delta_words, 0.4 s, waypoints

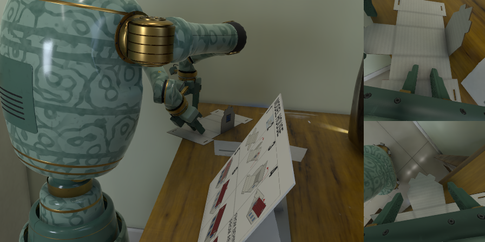R 30 540 1448, 0 100 1, 64 0 77, 94. L 68 548 1307, 51 74 43, 64 0 -77, 26. Base. Camera 566, 1 37 93, 100 -3 0

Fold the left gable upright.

R down 15 near 1 ccw 1 L down 3 tipaway 0 open 1 B500500500
